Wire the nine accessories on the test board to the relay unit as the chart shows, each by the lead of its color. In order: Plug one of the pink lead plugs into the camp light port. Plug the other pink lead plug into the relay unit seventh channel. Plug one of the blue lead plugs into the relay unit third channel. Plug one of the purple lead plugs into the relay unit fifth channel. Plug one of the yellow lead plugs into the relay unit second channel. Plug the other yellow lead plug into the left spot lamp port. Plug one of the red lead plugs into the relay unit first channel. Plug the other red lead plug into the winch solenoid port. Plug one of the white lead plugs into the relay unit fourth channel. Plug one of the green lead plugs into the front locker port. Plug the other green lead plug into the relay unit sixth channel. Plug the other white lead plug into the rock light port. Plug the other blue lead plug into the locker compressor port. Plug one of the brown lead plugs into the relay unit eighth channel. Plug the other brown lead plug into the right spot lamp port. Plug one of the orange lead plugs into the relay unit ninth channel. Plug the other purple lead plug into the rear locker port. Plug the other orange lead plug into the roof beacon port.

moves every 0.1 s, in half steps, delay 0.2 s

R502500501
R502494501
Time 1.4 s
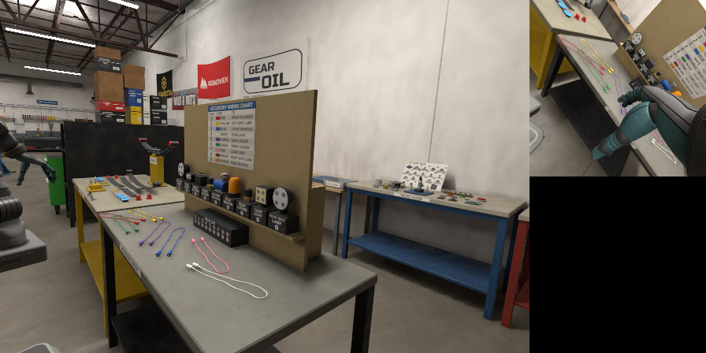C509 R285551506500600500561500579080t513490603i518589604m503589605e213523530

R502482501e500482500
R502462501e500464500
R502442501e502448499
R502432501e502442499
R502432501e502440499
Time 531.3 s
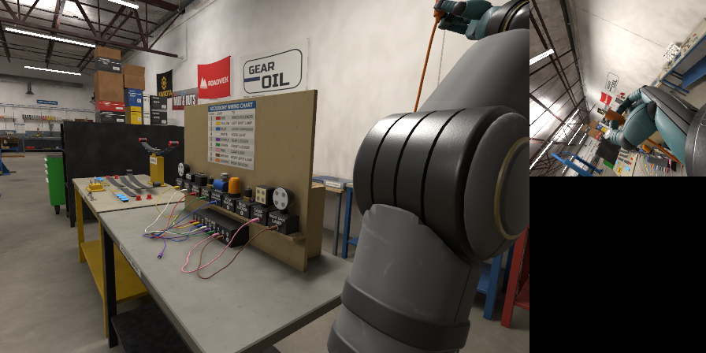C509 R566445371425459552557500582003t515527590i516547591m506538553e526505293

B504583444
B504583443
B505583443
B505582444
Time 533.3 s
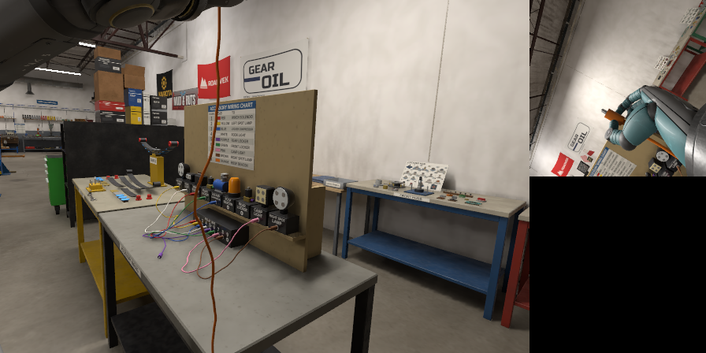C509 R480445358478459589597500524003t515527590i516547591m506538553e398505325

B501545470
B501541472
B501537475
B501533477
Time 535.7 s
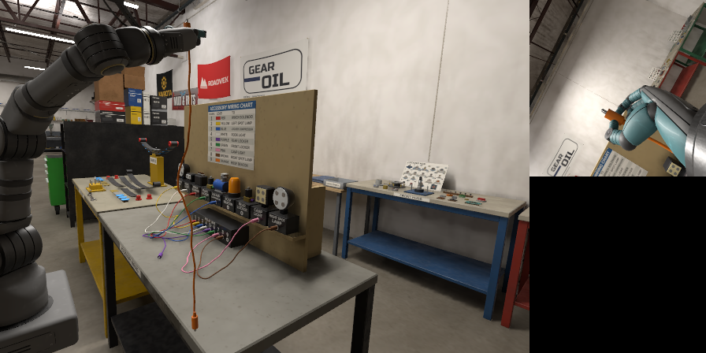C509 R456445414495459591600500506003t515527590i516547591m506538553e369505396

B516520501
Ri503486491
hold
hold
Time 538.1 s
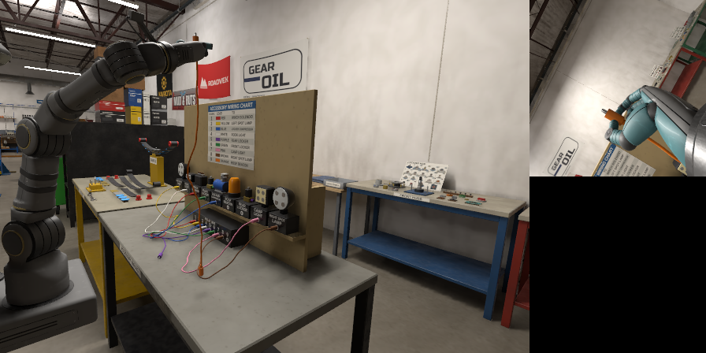C509 R456445431494459591600500506003t515527590i515547591m506538553e369505413

hold
hold
hold
hold
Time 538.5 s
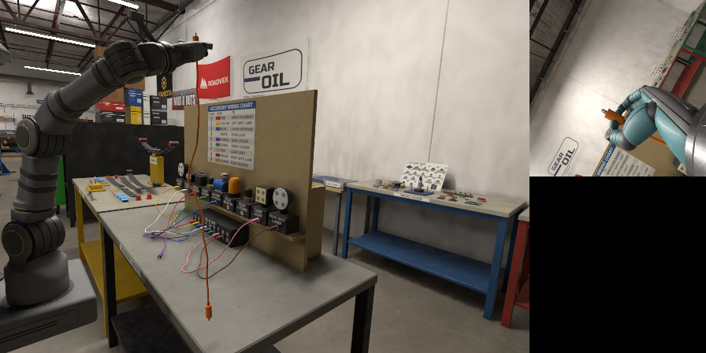C509 R456445431494459591600500506003t515527590i515547591m506538553e369505413

hold
hold
hold
hold
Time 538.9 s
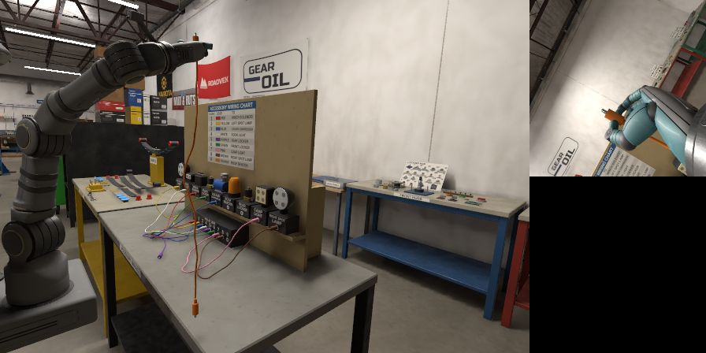C509 R456445431494459591600500506003t515527590i515547591m506538553e369505413

hold
hold
hold
hold
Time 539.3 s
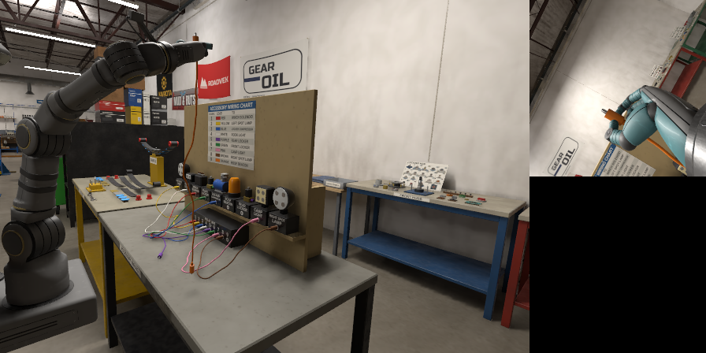C509 R456445431494459591600500506003t515527590i515547591m506538553e369505413

hold
hold
hold
hold
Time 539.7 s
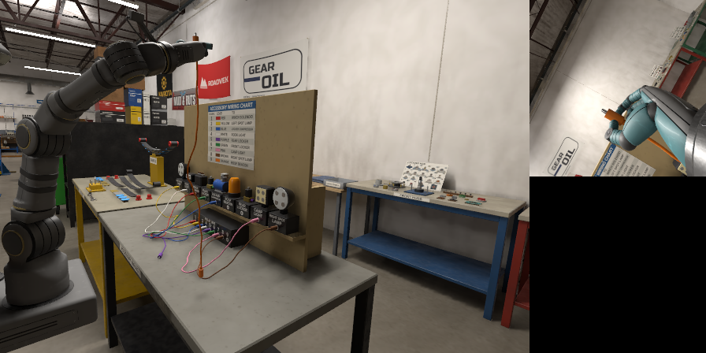C509 R456445431494459591600500506003t515527590i515547591m506538553e369505413

hold
hold
hold
hold
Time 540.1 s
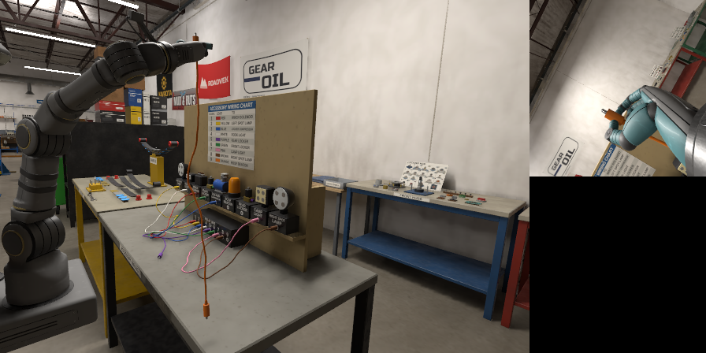C509 R456445431494459591600500506003t515527590i515547591m506538553e369505413

hold
hold
hold
hold
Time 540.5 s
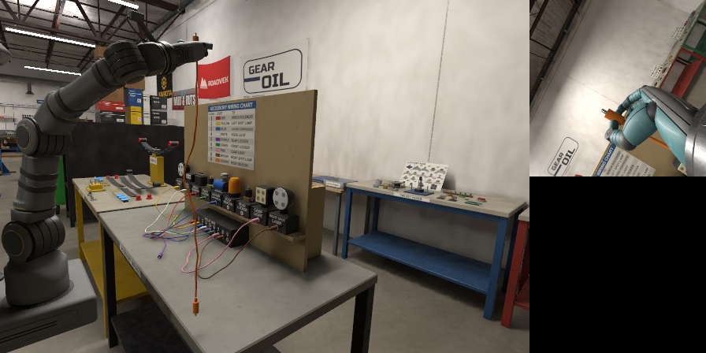C509 R456445431494459591600500506003t515527590i515547591m506538553e369505413

hold
hold
hold
hold
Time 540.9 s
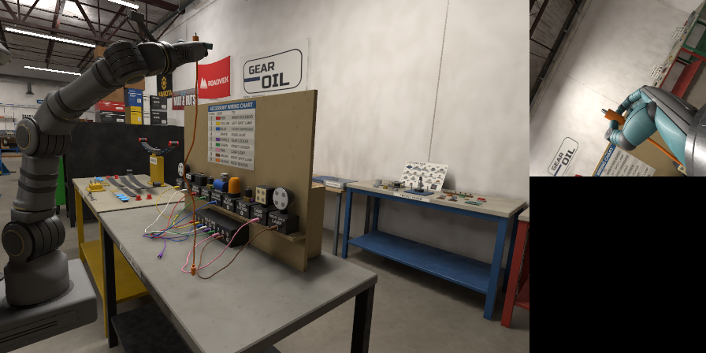C509 R456445431494459591600500506003t515527590i515547591m506538553e369505413

hold
hold
hold
hold
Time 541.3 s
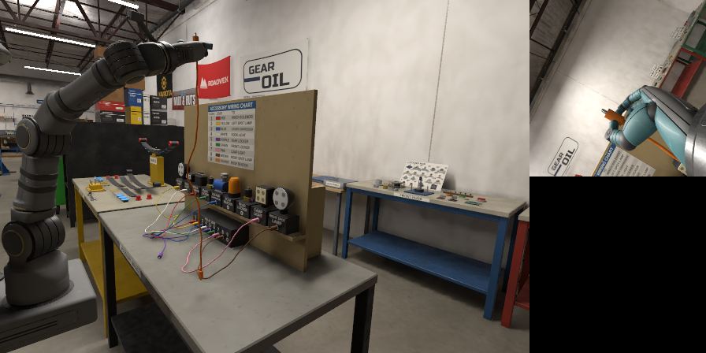C509 R456445431494459591600500506003t515527590i515547591m506538553e369505413

hold
hold
hold
hold
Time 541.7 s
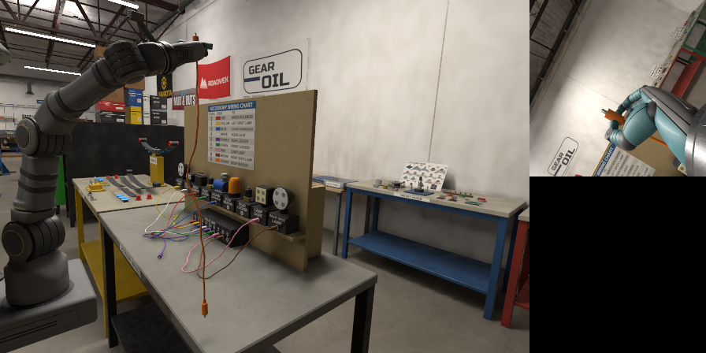C509 R456445431494459591600500506003t515527590i515547591m506538553e369505413

hold
hold
hold
hold
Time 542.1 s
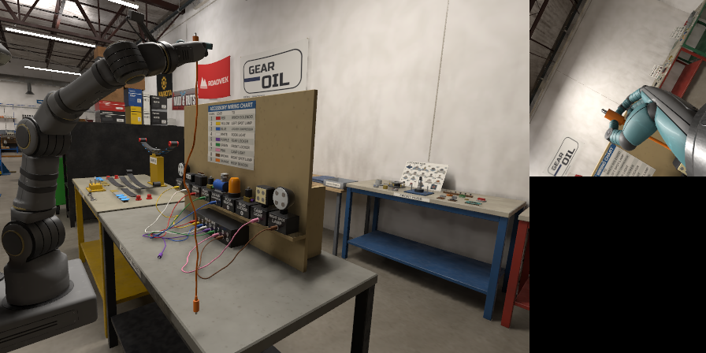C509 R456445431494459591600500506003t515527590i515547591m506538553e369505413

hold
hold
hold
hold
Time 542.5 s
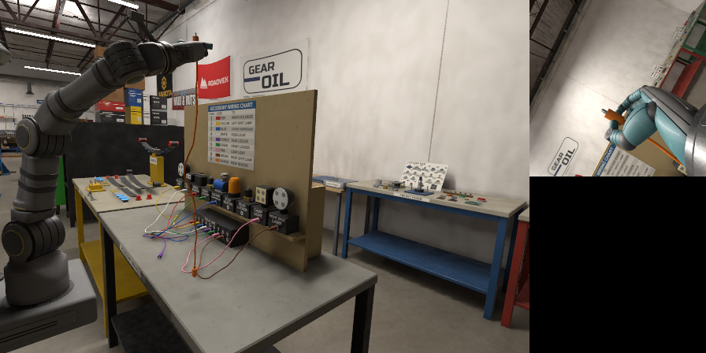C509 R456445431494459591600500506003t515527590i515547591m506538553e369505413

hold
hold
hold
hold
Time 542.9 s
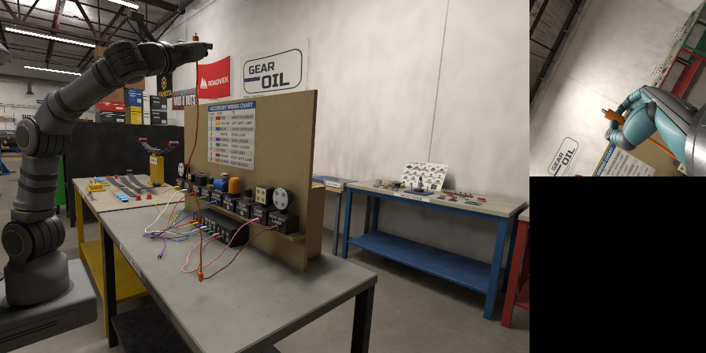C509 R456445431494459591600500506003t515527590i515547591m506538553e369505413

hold
hold
hold
B506502500
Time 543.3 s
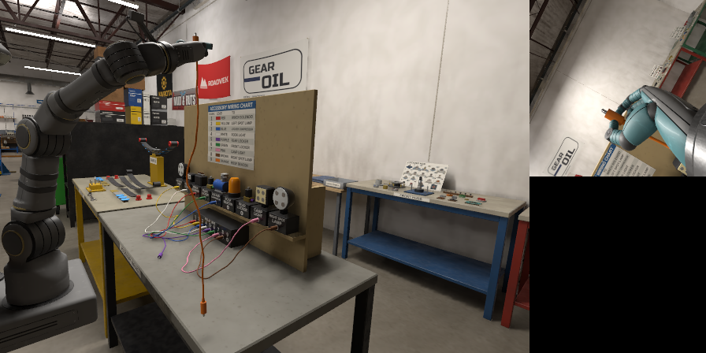C509 R456445431494459591600500506003t515527590i515547591m506538553e369505413

B518506500
B530509500
B532510500
B523507500
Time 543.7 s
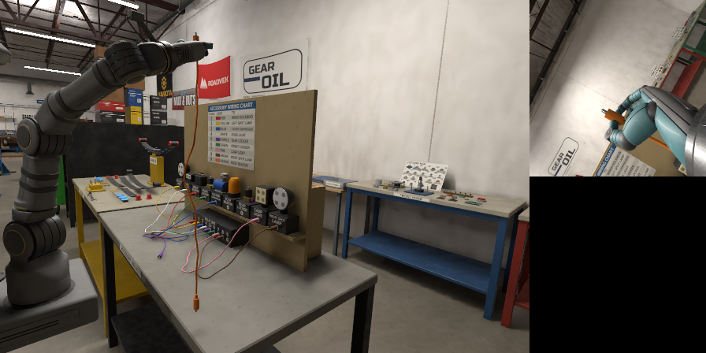C509 R456445432494459591600500506003t515527590i515547591m506538553e370505416

hold
hold
hold
hold
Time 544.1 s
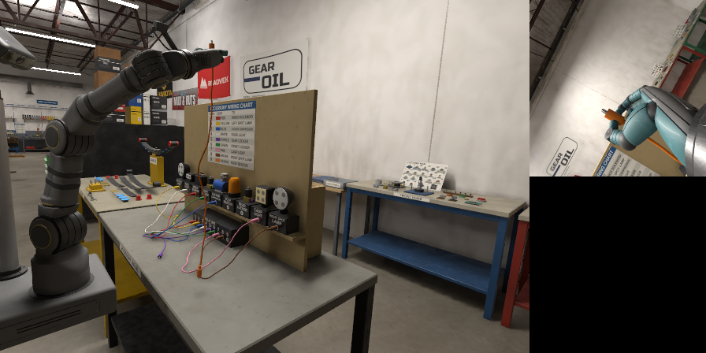C509 R463446443494459591600500506003t515527590i515547591m506538553e376505424

hold
hold
hold
hold
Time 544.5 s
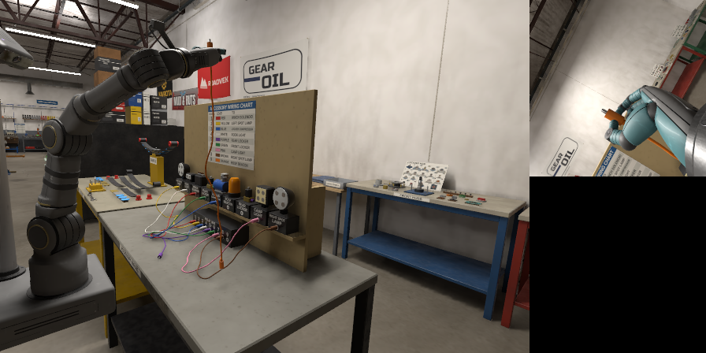C509 R462445441494459591600500506003t515527590i515547591m506538553e376505424

hold
hold
hold
R504500501500502500500
